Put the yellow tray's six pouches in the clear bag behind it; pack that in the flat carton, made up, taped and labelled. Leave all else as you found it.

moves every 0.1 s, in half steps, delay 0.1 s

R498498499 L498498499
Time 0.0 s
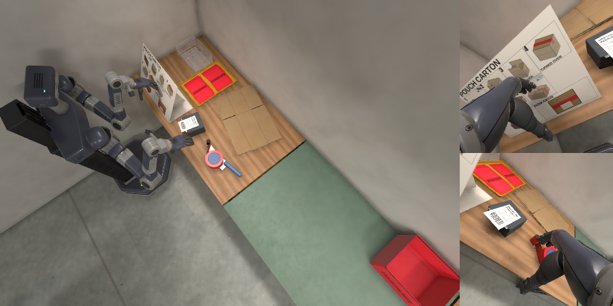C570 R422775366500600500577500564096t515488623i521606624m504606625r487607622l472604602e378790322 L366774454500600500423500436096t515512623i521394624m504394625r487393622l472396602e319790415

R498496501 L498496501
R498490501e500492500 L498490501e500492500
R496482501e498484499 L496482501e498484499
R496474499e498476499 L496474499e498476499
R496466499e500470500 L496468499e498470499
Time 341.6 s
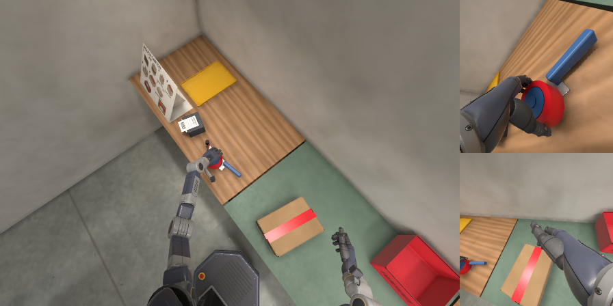C570 R584722244448569550581521555000t564595580i524581605m505584611r487578606l469569591e554736168 L464805353485597516428500431096t515505624i521385618m503387623r487392621l472395601e441734255

R495538468544550492500 L506396492500500500500t500500501i500499499m500499499r500498499l500498499
R494540469542550495500i499494496m500494496r500494496l500495496 L513404477499500497500t500506499i500496498m500499499r500498499l500498498
R493538475531542512500m500493495r500494495 L528426456500504493500t500515494i500490494m500496497r500494496l500494496e480518469
R494534484519530532500t499501500i500494496r501494496 L544446436502508487500t500511496i500497500m500505502r500502501l500501501e486530454
R498532489509520550500t498502499i500496498m500495498r501496498l501497498 L555458424503508485500t500501500i500509507m500507503r500504502l500505504
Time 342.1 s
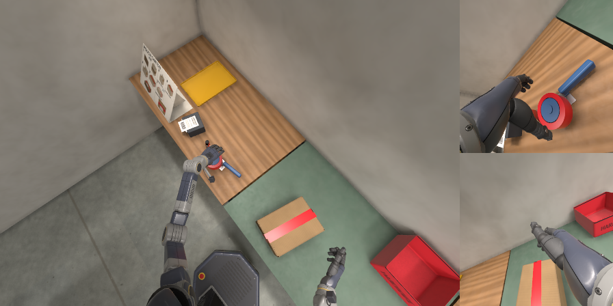C570 R584732238478544587598509519000t564595580i523575601m505578607r487573602l469564588e530754140 L468781347489598518427504432096t515514622i521379614m504385621r487387618l471389597e434737249

R497532491504514558500t501500500i500493497m500492497r501492497l501494497 L558462419503508485500t500494503i500511508m500509504r500506504
R497532491501514559500t501500500i500497498m500497498r500497498l501498498 L561462415501508484500t500488503i500514508m500513502r500511502l501509505
R494532491501514559500t500499500i500497498m500497498r500497498l500498498 L558462416501508484500t500488502i500514505m500512501r500511501l501505503
R491532492502514560500t498500500i500497498m500496497r500497498l500498498 L556462415501508484500i500513504m500512500r500512500l501507504
R488534492501512562500t498501500i500496497m500496497r500496497 L558462416501510484500t500498500i500510501m500512500r500511500l500504502
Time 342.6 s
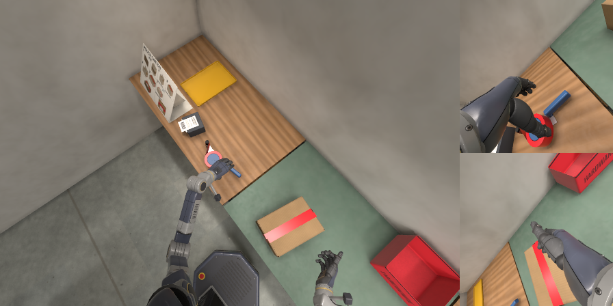C570 R582740237473527592580559507000t564596580i523570598m505572604r488567599l469560585e529754139 L485771325505598521423517438089t515504624i521397625m504402625r487401622l472400604e437748232

R490536493500512560500t495502499i500496497m500496497r500496497l500498498 L558464419503510485500t500497500i500511500m500512500r500512500l500508504e519520448
R490536493501514559500t495503499i500496497m500496496r500496497l501498498 L557464418503508485500t500489500i500512500m500512500r500512500l500508503
R490534493502514560500t496502499i500496497m500496496r500496497l501498498 L558462416501508484500t500488500i500512500m500512500r500512500l500508503
R488534492502512560500t497501499i500496496m500495496r500496496l500498498 L558462416501508484500t500489500i500513500m500512500r500512500l500512501
R488534492501512559500t497501499i500496496m500496496r500496496l500498498 L559462417503508485500t500489500i500512500m500512500r500512500l500513500
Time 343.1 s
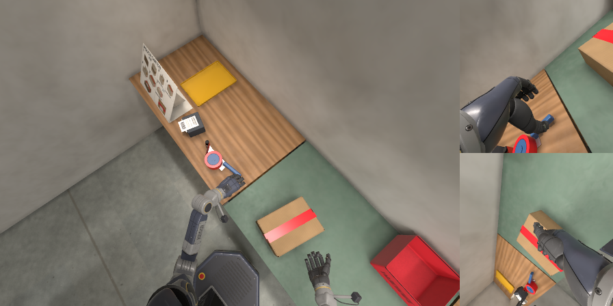C570 R579750236474509596534594500000t558599579i523563593m505565598r488560594l470556581e529754140 L501760302521595522422530445060t515492624i521415625m504421625r488420622l472411609e444754216

R490532493500512556500i499496496m500496495r500496496l500498498 L558464419503510485500t500496500i500505500m500505500r500505500l500504500
R493520495501508537500t498501500i499496496m500496495r500497496l500498498 L556464419503510485500t500497500i500505500m500505500r500505500l500504500
R495508497500504514500i500497497r500498497l500498498 L554464421500508486500t500497500i500505500m500505500r500505500l500505500
Ri500498497m500498497r500498497 L535476446500506490500t500496500l500503500
Ri500498497m500498497 L512490479t500495500i500505500m500505500r500505500l500504500
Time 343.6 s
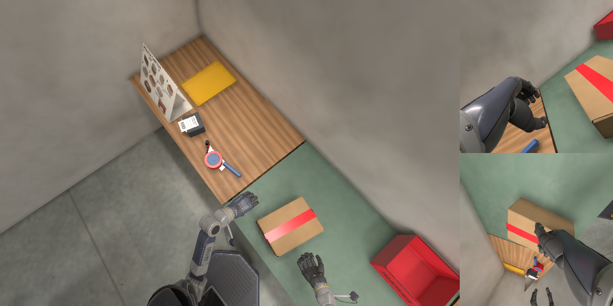C570 R578755235481500598499600500000t555600578i522557587m505559591r488555588l470553578e529754140 L517751280535591522423542451040t515485625i521427625m504432625r488431622l472424609e454755199

Rr500499498l500499499 Lt500495500i500505500m500505500r500505500l500504500
Ri500499498m500498498r500499498 L497500501500500500500t500495500i500505500m500505500r500505500l500504500
Ri500499498m500499498 Lt500494500i500505500m500505500r500505500l500505500
Lt500494500i500505500m500505500r500505500l500505500
Rt505496502i500499504m500499499 Lt500494500i500505500m500505500r500505500l500505500
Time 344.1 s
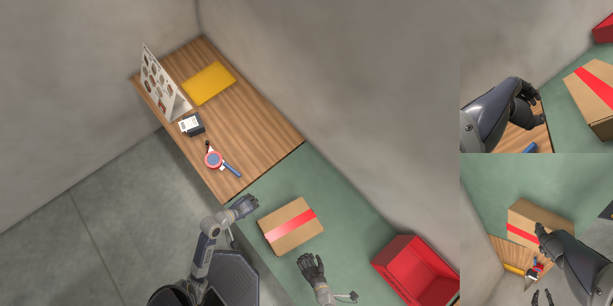C570 R578755235481500598500600500000t554600578i522555583m505556587r487553585l470552577e529754140 L517750280536591522423542452025t515477625i521434625m504439625r488438622l472429610e455755197

Rt516478515i498503523m500497498r500499499l501499499 Lt500494500i500505500m500505500r500506500l500505500
Rt513446535i496521539m500495495r501494494l502496497 Lt500494500i500505500m500505500r500506500l500506500
Rt485417543i496547534m500490491r502490488l503491493 Lt500494500i500505500m500506500r500506500l500506500
Rt451411531i496546516m500491491r502490486l507490488 Lt500494500i500506500m500505500r500505500l500506500
Rt448436513i497529501m501494493r501493488l507491487 Lt500494500i500506500l500506500
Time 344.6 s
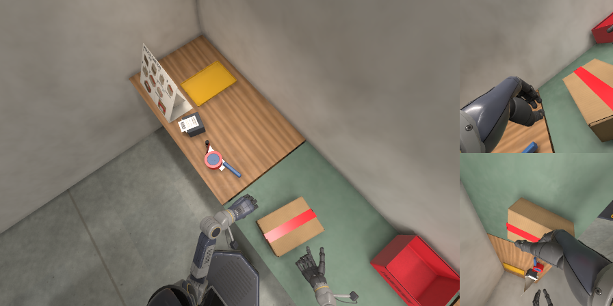C570 R578755235481500598500600500016t561536619i518588626m505549580r489546576l473546572e529754140 L517750280536591522423542452009t515468625i521442626m504447626r487447622l472438610e455755197

Rt465467499m501497496l505496491 Lt500494500i500506500l501506500
Rt491487497r500498496 Lt500494500i500505500l501506500
Rt495495498l501499497 Lt500494500i500504499
Lt505494500i501495501m500499500
Rl500499499 Lt527485494i503467503m499485505r499492502l499499500
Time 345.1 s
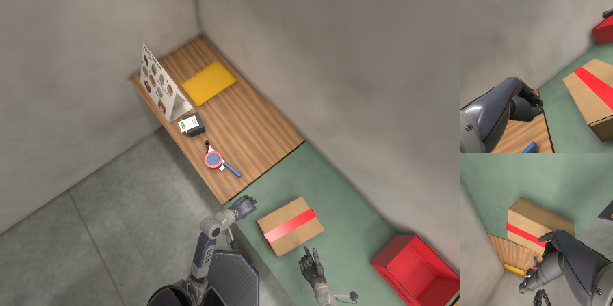C570 R578755235481500598500600500071t517488623i516605624m506544575r490540566l479539560e529754140 L517750280536591522423542452000t515460625i521449626m504449626r487449622l473446610e455755197

Rt499500500 Lt544471482i505434492m499447506r496464505l494487502
Lt542459467i504421474m500418491r495431495l486461497
Lt519454458m501421476r496422478l487443484
Lt502464465m502452475r499443472l492450478
Lt495479478i500493492l498471482
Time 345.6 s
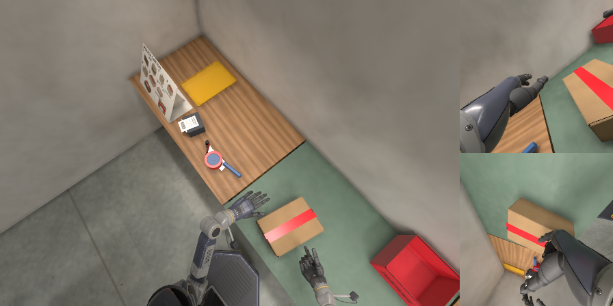C570 R578755235481500598500600500071t515488623i516605624m506544575r490540566l478539560e529754140 L517750280536591522423542452034t565412588i526363605m503362616r482373614l459400603e455755197

Lt494490490i500497496m501490491r500489490l501486488
Lt493495497i500499499m500493493r500496496l502493493
Li500496496m500496495 B500501500
Lt497499501i501495494m500498497 B499504499
Lm500497497 B498508498
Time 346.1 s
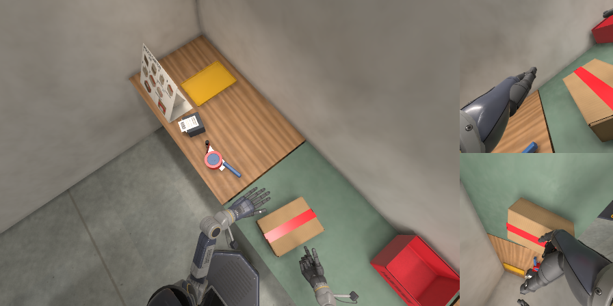C570 R578755235481500598500600500071t515488623i516605624m506544575r490540566l478539560e529754140 L517750280536591522423542452027t556396573i526359601m505349605r482356598l460378586e455755197

Li500500499m500497497 B497512497
B496517497
Li500500499m500498498 B496521496
Li501496495 B495525494
B494529493
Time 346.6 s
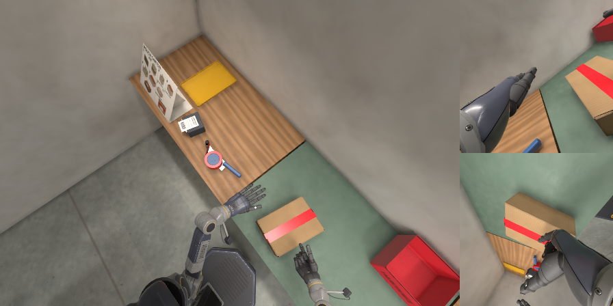C570 R572755239482500598500600500071t515488623i516605624m506544575r490540566l478539560e522754144 L512750284536591522422542453027t556396574i526361603m505346601r482355598l460377585e449755202

Lm500500499 B493533493
Lm500501501 B492537492
Li500497496m500502502 B491540491
B491543491
Lm500501501 B490547490
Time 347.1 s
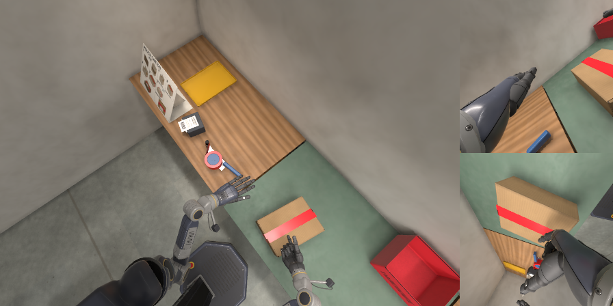C570 R558755248485500599500600500071t515488623i516605624m506544575r490540566l478539560e506754154 L499750295537591521421542455028t556396574i527360601m505346601r482355598l460377585e435755214

B490550489
B489553488
B488556488
B488558487
B488560487
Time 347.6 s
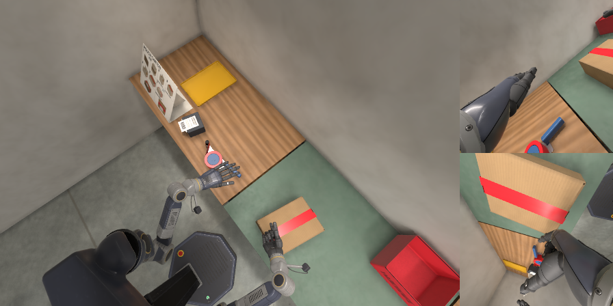C570 R538755262489500599500600500071t515488623i516605624m506544575r490540566l478539560e483754170 L482750312538591519419542459028t556396574i526360601m505347602r482355598l460377585e414755233

B487563486
B486565486
B486566485
B486567485
B486569485
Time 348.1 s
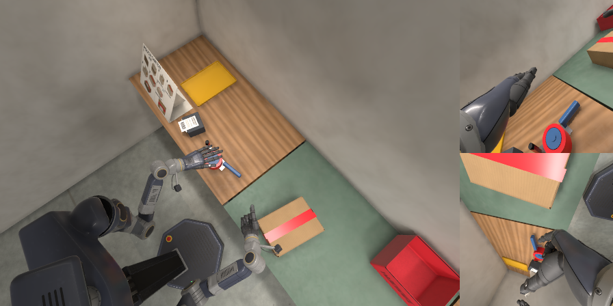C570 R515755281495500600500600500071t515488623i516605624m506544575r490540566l478539560e455754191 L461750334539591517417542464028t556396574i526360601m505347602r482355598l460377585e390755258

B486570485
B486570485
B486570485
B486571484
B485571484
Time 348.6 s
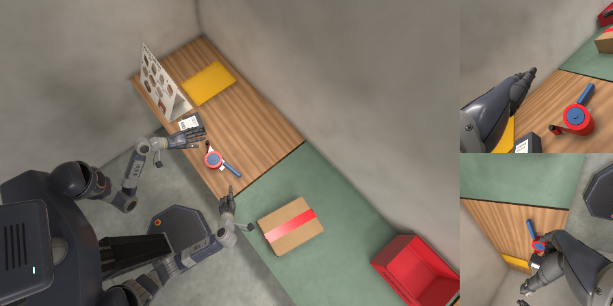C570 R491755303501500600500600500071t515488623i516605624m506544575r490540566l478539560e426754217 L440750359540591515415542468028t556396574i526360601m505347602r482355598l460377585e365755287

B485570485
B486569485
B486568485
B486567485
B487566485
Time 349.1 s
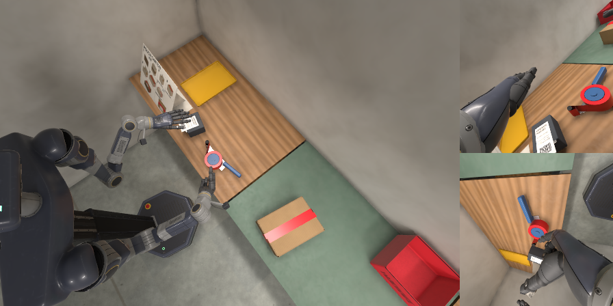C570 R468755325507500600500600500071t515488623i516605624m506544575r490540566l478539560e399754244 L421750384540591512413542474028t556396574i526360601m505347602r482355598l460377585e341755318

B487565486
B487563487
B487560487
B488557487
B489555487
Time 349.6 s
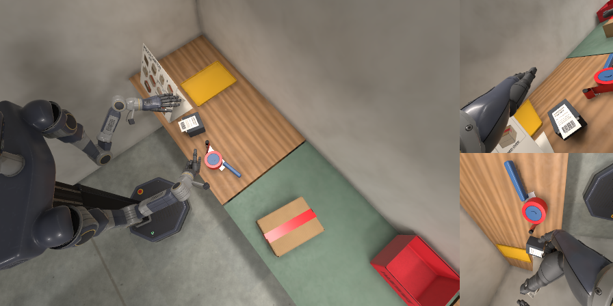C570 R448755347512500599500600500071t515488623i516605624m506544575r490540566l478539560e375754270 L405750409541591510412542478028t556396574i526360601m505347602r482355598l460377585e322755347

B489553488
B489550489
B490546490
B491543491
B492539492
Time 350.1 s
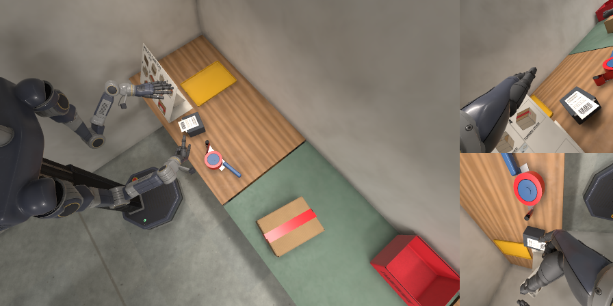C570 R434755365517500599500600500071t515488623i516605624m506544575r490540566l478539560e357754292 L393750429541591508411542482028t556396574i526360601m505347602r482355598l460377585e307755371

B493536492
B493532493
B494528494
B495524495
B496520495
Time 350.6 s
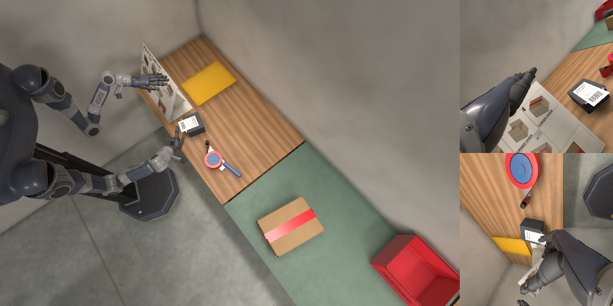C570 R425755378519500598500600500071t515488623i516605624m506544575r490540566l478539560e345754307 L386750442542591507411542485028t556396574i526360601m505347602r482355598l460377585e298755388

B496516496
B497512497
B498508498
hold
hold
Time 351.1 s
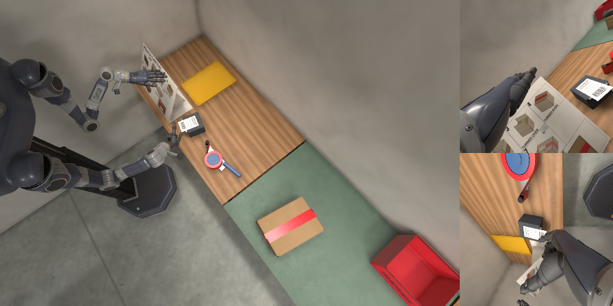C570 R422755382520500598500600500071t515488623i516605624m506544575r490540566l478539560e340754313 L383750447542591506410542486028t556396574i526360601m505347602r482355598l460377585e294755395

hold
hold
hold
hold
hold
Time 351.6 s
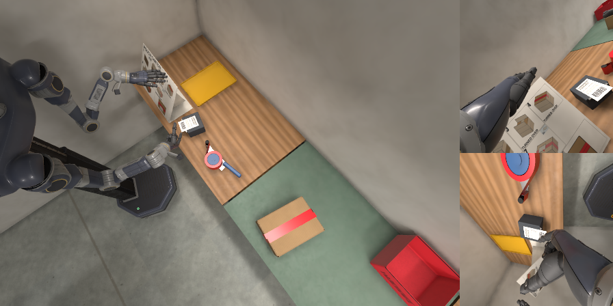C570 R422755382520500598500600500071t515488623i516605624m506544575r490540566l478539560e340754313 L384750446542591507410542486028t556396574i526360601m505347602r482355598l460377585e294755395

hold
hold
hold
hold
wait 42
R488530500t500504501i499496501
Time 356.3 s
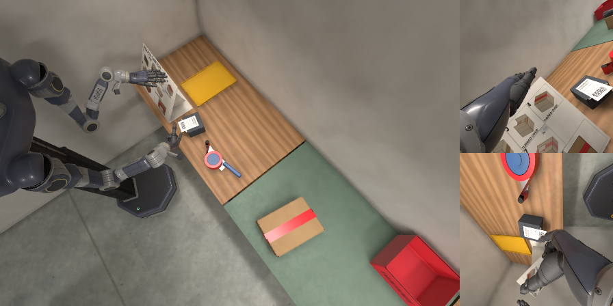C570 R422755382520500598500600500071t515488623i516605624m506544575r490540566l478539560e340754313 L384750446542591507410542486028t556396574i526360601m505347602r482355598l460377585e294755395

R480562500t500510503i499489503m500500499
R476572499t500524504i500476504m500500497r500500498l501501498
R475570501t500509500i500491500m500499500r500500501l501500500
R475572501t500506499i500494499m500500501r500500501
R478572500t500500498i500499498r500500501
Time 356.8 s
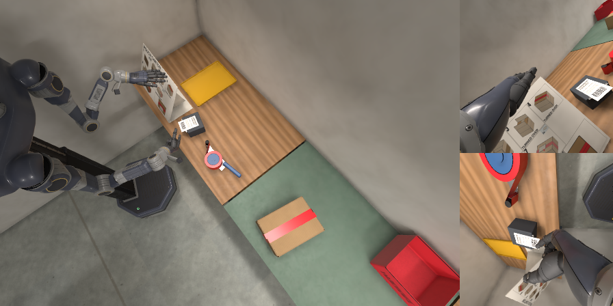C570 R417772382520500598500600500045t515505626i515587627m506543573r490540566l479539559e333755307 L384750446542591507410542486028t556396574i526360601m505347602r482355598l460377585e294755395

R478572500t500507499i500491499
R477566501t500510500i500490500
R486540499t500511500i500490500
R494512499t500510500i500495500
Rt500501500i500496500
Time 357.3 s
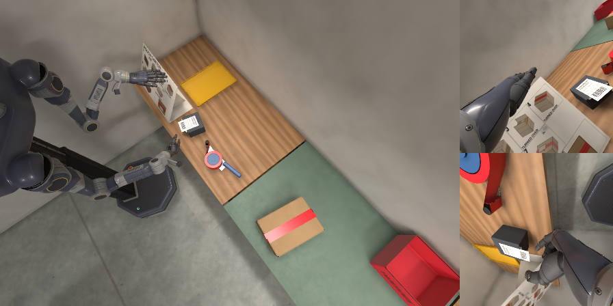C570 R412788382520500598500600500031t515514625i515577626m506544575r490540566l479539560e329756302 L384750446542591507410542486028t556396574i526360601m505347602r482355598l460377585e294755395

Rt501514498i502483497m500500498r500500498l500501498
Rt500499500i500498500m500500499r500500499l500501500
Rt501514497i501488497m500500498r500500498l500500499
Rt499496500i498508501m500500501r500500501l500500501
R500496500i499506501
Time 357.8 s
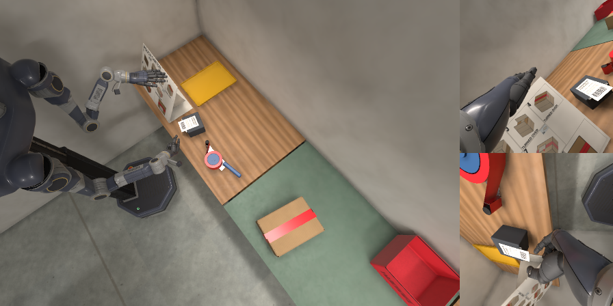C570 R412787383520500598500600500015t516525623i516566624m506544573r490540565l479539559e329756302 L384750446542591507410542486028t556396574i526360601m505347602r482355598l460377585e294755395

Rl500500501
Rt500497501
hold
hold
R502510513t500501500
R505522527i500499500
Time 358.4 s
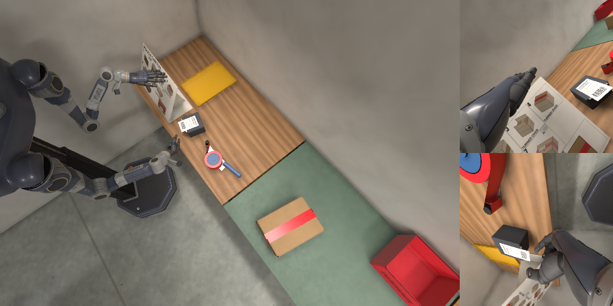C570 R412787383520500598500600500024t515519625i515574626m506544574r490540566l478539560e329756302 L384750446542591507410542486028t556396574i526360601m505347602r482355598l460377585e294755395

R503524533
R503524533t500501500
R506526542t500506499i500494499m500500499r500500499l500500499
R508526549t500503500i500496500m500499500r500500501l501500500
R507520544t500507499i500493499r500500499l501500499
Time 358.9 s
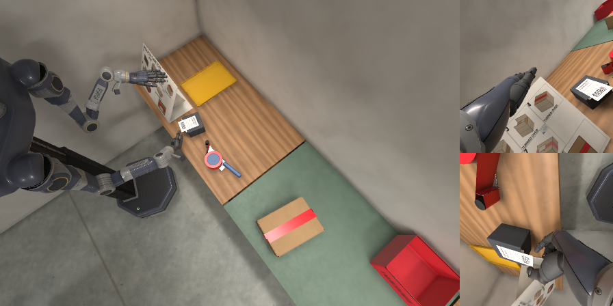C570 R414795394520500598500600500019t515523624i515571625m506544574r490540566l478539559e334755308 L384750446542591507410542486028t556396574i526360601m505347602r482355598l460377585e294755395

R505512534t501516496i502484496m500500497r500500497l500500498
R504506521t500503500i500497500m500501501r499500500l500499500
R500500510t501509498i501491498m500501500r500501500l500500499
R499498504t499494502i498507502m500500502r500500502l500500501
Rt500505499i500495499m500500499r500501500
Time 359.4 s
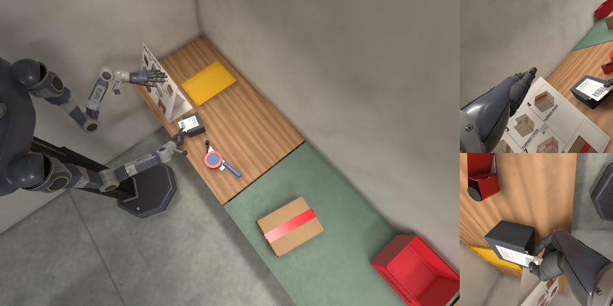C570 R416797401520500598500600500004t516533623i516560624m506544573r490540565l479539558e338754313 L384750446542591507410542486028t556396574i526360601m505347602r482355598l460377585e294755395

Rt499494502i499506502m500500501r500500501
Rt500500501i500500501
Rt500501501i500499501
hold
Rt500504500i500495500
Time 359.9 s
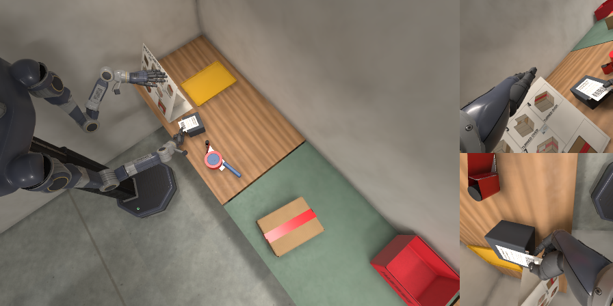C570 R416797401520500598500600500005t515532624i516562625m506544574r490540566l478539559e338754313 L384750446542591506410542486028t556396574i526360601m505347602r482355598l460377585e294755395

Rt500504500i500496500
Ri501496500
Rt500503500i501495500
Rt500503500i501495500
Rt500503500i500495500
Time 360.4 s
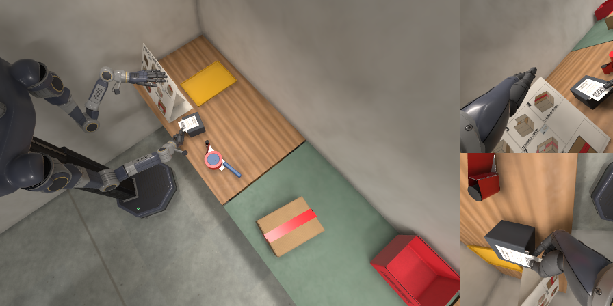C570 R416797401520500598500600500000t515537624i517555626m506544574r490540566l478539559e338754313 L384750446542591507410542486028t556396574i526360601m505347602r482355598l460377585e294755395

Rt500504501i500496500
Rt500504500
Rt500507498i501491497
Rt503522489i505476488m500500497r500500498l501500498
Rt505535480i508463477r500500497
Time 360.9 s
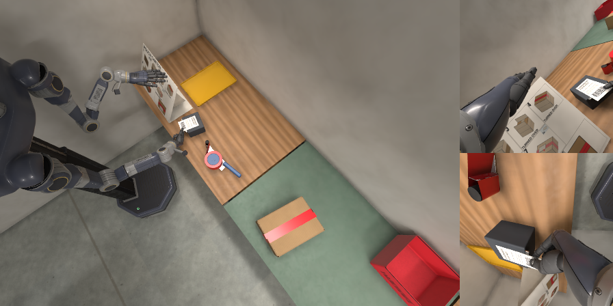C570 R416797401520500598500600500000t515540625i516552626m506544574r490540566l478539559e338754313 L384750446542591507410542486028t556396574i526360601m505347602r482355598l460377585e294755395

Rt505539476i509460473m500500497l501501497
Rm500500497r500500497
Rm500500497r500500497l501500498
R498496498m500500497l500500498
R497488495m500500497r500500497l500500498
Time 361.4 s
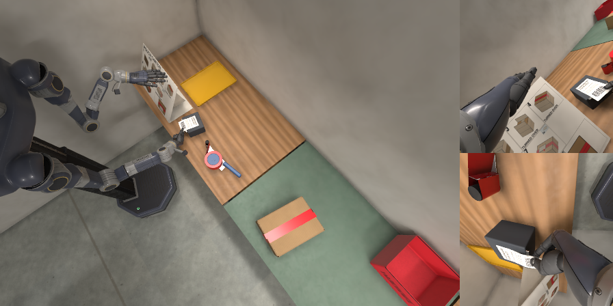C570 R416797401520500598500600500000t515542623i517550625m506544569r490540561l479540555e338754313 L384750447542591507410542486028t556396574i526360601m505347602r482355598l460377585e294755395

R497474495t506536478m500500497l500500498
R496452497
R498434500m500500497r500501497l500501498
R500428500
R500428500
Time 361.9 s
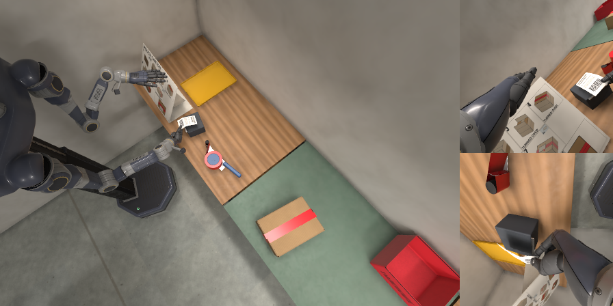C570 R416785401520500598500600500000t515542623i517550625m506544565r490541558l479540552e337755312 L384750446542591507410542486028t556396574i526360601m505347602r482355598l460377585e294755395

R498426500m500501498r499501499l500501499
R498426500
R500428500
R500432498r500502499
R498458498
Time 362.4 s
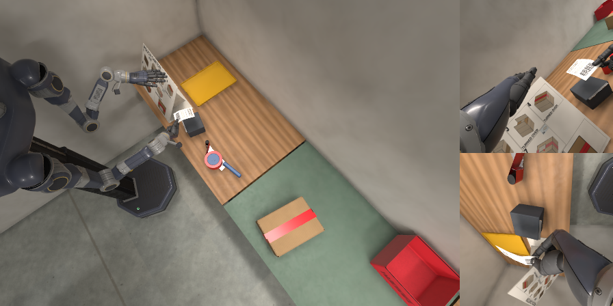C570 R416766401520501598500600499000t515542623i517550625m506545562r490542556l478542551e338754313 L384750446542591507410542486028t556396574i526360601m505347602r482355598l460377585e294755395

hold
R498498500
hold
hold
B501498500
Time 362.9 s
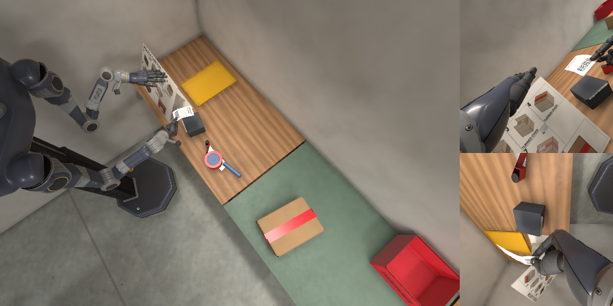C570 R416762401520500598500600500000t515542623i517550625m506545562r490543556l478542551e339754314 L384750446542591507410542486028t556396574i526360601m505347602r482355598l460377585e294755395

B503494500
B506489500
B508484500
B511479501
B513474501
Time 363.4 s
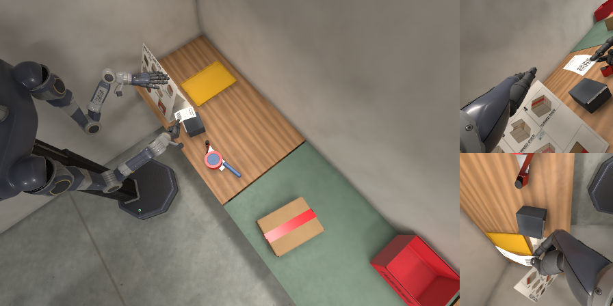C570 R420762397520500598500600500000t515542623i517550625m506545562r490543556l478542551e343754311 L388750442542591506410542486028t556396574i526360601m505347602r482355598l460377585e297755391

Rt507535479i509460473 B515470501
B517466501
R498498498 B519463501
B521459501
B522455501
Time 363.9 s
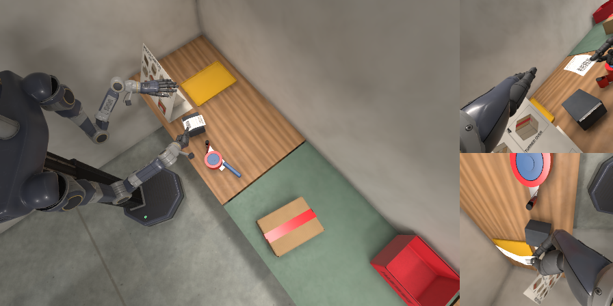C570 R435762383520500598500600500000t515542623i517550625m506545562r490543556l478542551e357754298 L402750428542591507411542485028t556396574i526360601m505347602r482355598l460377585e311755378

B524452501
B526449501
B528446501
B529443502
B529441502
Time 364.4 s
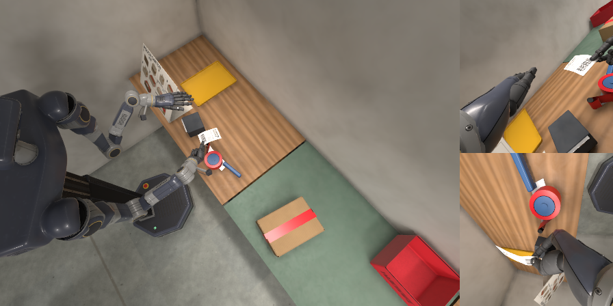C570 R458762362519500598500600500000t515542623i517550625m506545562r490543556l478542551e379754277 L425750407542591507411542485028t556396574i526360601m505347602r482355598l460377585e333755356

B530440501
B531438501
B532437502
Rt508535479i509460472 B533436502
B533435502
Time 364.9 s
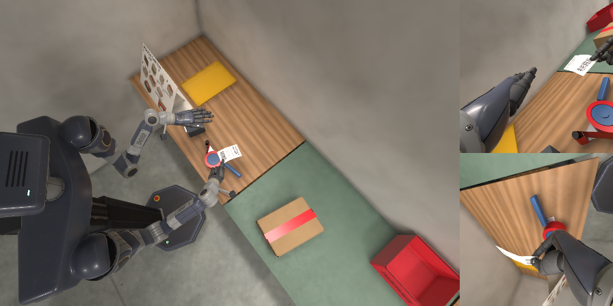C570 R485762336519500598500600500000t515542623i517550625m506545562r490543556l478542551e407754250 L452750381542591507411542484028t556396574i526360601m505347602r482355598l460377585e360755330

B533435502
B533436501
B532436501
B532436502
B531438502
